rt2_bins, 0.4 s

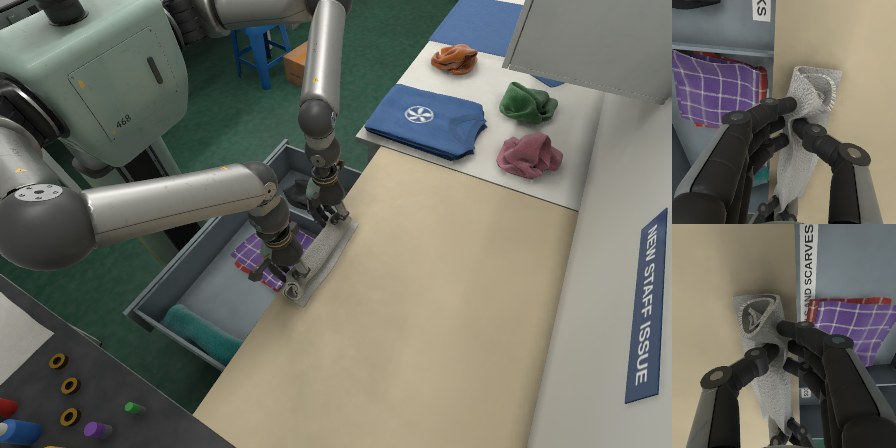R 507 -70 837, 1 3 -100, -100 0 -1, 7, tips 0 -14 142, 23 2 144, 0 11 147, -23 3 145. L 507 111 837, 0 -2 -100, 100 0 0, 5, tips 0 18 143, 23 3 144, 0 -5 148, -23 0 146. Base. Camera 832 -359 1592, -32 49 -81, 87 49 -4

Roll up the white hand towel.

0 134 127 128 127 159 128 254 128 128 128 128 128 128 128 128 128 128 128 128 135 128 128 129 159 128 255 128 128 128 128 128 128 128 128 128 128 128 128 128 128 128
